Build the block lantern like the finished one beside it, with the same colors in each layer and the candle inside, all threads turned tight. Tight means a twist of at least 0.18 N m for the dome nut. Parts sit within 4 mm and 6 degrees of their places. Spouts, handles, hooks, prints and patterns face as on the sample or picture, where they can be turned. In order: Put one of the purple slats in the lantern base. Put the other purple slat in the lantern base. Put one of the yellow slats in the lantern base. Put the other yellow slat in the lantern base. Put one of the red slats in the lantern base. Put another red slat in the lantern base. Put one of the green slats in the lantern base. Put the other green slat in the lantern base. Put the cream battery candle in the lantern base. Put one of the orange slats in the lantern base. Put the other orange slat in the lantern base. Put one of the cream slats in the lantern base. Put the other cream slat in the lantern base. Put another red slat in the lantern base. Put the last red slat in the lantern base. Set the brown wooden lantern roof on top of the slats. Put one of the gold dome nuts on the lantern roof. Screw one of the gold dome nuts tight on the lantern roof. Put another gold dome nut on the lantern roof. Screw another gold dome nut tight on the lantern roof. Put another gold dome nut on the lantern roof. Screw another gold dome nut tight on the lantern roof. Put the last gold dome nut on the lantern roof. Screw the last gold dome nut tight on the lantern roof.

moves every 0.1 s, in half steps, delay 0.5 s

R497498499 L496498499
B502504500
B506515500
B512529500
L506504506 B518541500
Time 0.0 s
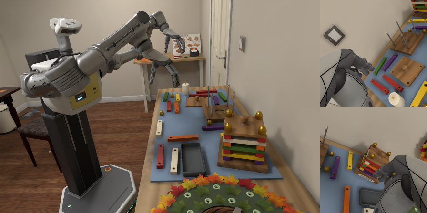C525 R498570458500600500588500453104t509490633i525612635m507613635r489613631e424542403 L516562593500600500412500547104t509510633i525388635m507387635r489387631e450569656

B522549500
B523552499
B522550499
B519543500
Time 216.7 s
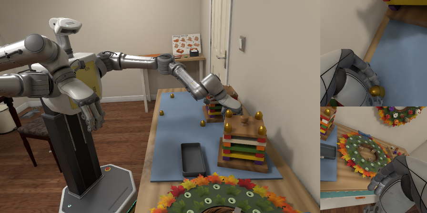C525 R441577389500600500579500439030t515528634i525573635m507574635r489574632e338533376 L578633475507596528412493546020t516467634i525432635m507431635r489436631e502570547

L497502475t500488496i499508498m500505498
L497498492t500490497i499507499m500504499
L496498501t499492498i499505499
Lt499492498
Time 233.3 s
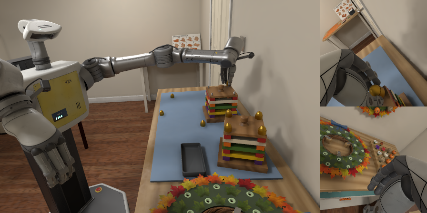C525 R439577335500600500579500439030t515528634i525573635m507574635r489574632e335533322 L586598517500600500495500400019t516467634i525432635m506432635r489437631e500556522

L494500502498520501500t502484495
L494500502498542501500t502485495e492488565
L495500504500568500500t501485495
L495500504500590500500t501485495i498512496
L495500504498600501500t501485495
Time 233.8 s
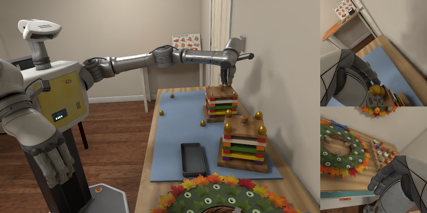C525 R438577335500600500579500439030t515528634i525573635m507574635r489574632e335533322 L586598517500600500495500400018t516466634i525431635m506433635r489437631e500556523

L495500504498600501500t501485495
L497500503498600501500t501485496e460490585
L497500503498602501500t501485496
L497500503498602501500t501485496
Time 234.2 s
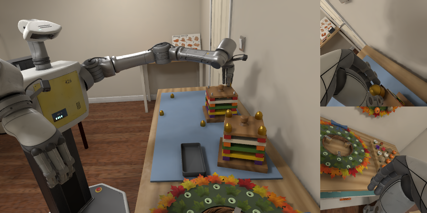C525 R438577335500600500579500439030t515528634i525573635m507574635r489574632e335533322 L586598517500600501458501409018t516466634i525431635m506433635r489438631e497554536

L497500503498600501500t501485495
L497500503497600499500t501486495m500505498
L497500503497600499500t501486496
L499500503498600501500t501486496
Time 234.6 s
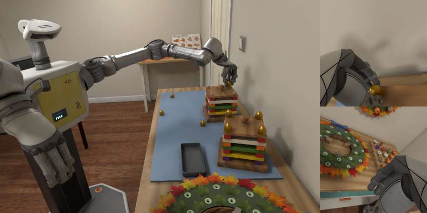C525 R438576335500600500579500439030t515528634i525573635m507574635r489574632e335533322 L585598517500600501404500471018t516466634i524431635m506433635r489437631e487551562

L499500503498596501500t501486496
L498500501500584500500t501486495
L498500501500572500500t501488497i499510498m501504499
L498500501498550501500t500495499i500504499m500501500
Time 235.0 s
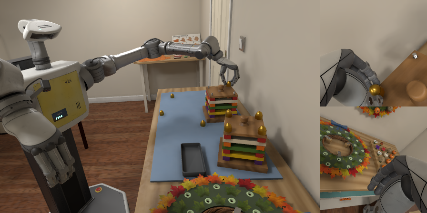C525 R439576335500600500579500439030t515528634i525573635m507574635r489574632e336533322 L586598518500600501410499543018t516466634i524431635m506433635r489437631e483552568

L496500499498528501500t500501500i500499500m499500500
Lm499499500r500499500
L496500501i500499500m500499500r500498500
Lt500501500i500499500m501498500r500498500
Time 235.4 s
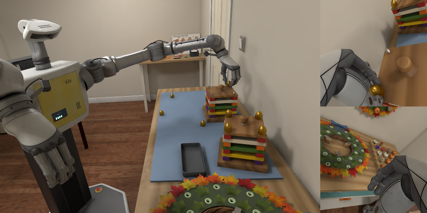C525 R439576335500600500579500439030t515528634i525573635m507574635r489574632e336533322 L586598518500600501447500585018t516466634i524431635m506433635r489438631e489555560

Lt500502500i500498500m500497500r500497500
Lt499506500i500493500m500492500r500492500
Lt499506500r500490500
Lt499505500i500497500r500490500
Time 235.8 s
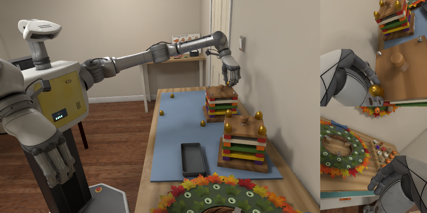C525 R439577335500600500579500439030t515528634i525573635m507574635r489574632e336533322 L586598518500600499463501593021t516468634i525429636m505432636r489437631e493556550

L497496499
Li500501500m501500500
hold
L496498499
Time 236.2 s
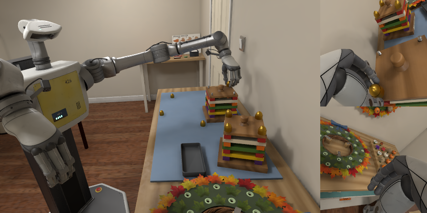C525 R439576335500600500579500439030t515528634i525573635m507574635r489574632e335533322 L586599518500600500463500593033t515473634i525423636m506424636r488429631e494556549

hold
L496498499502494499500e499492503
L495498498502480499500
L495496498500456500500
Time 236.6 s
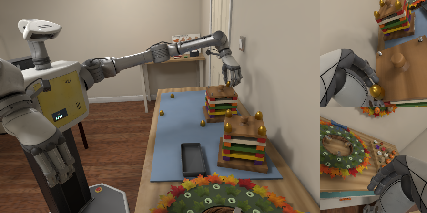C525 R439576335500600500579500439030t515528634i525573635m507574635r489574632e335533322 L586598518500600500463500593036t514475634i525423636m507423636r488423631e494556549

L494496500499428498500
L494498502499408498500
L496498499497404499500
L499498496497402499500
L499498496499398498500
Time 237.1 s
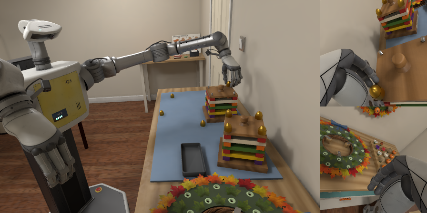C525 R439577335500600500579500439030t515528634i525573635m507574635r489574632e336533322 L586598517500600501457499590036t514475634i525423636m507423636r488423631e492554552

L499498498501396497500
L499498498501396497500e529500451
L498496501502394499500t500498500i500503500m500503500r500502500
L498496501502392499500t501495501i500506500m500506500r500506500
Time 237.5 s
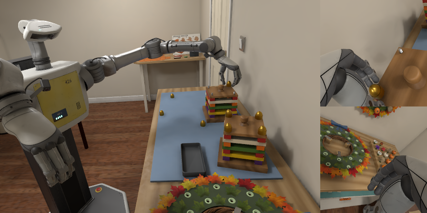C525 R438576335500600500579500439030t515528634i525573635m507574635r489574632e335533322 L586598518499600500413499549036t514475634i525423636m507423636r488423631e484551567

L497498499502398499500t501492501i500509500m500509500r500509500
L497496499504418501500t501493500i500506500m500506500r500505500
L496496499503440501500t501495500i500506500m500506500r500506500e527506422
L496496501503468501500t500496499i500503499m500502499r500506500
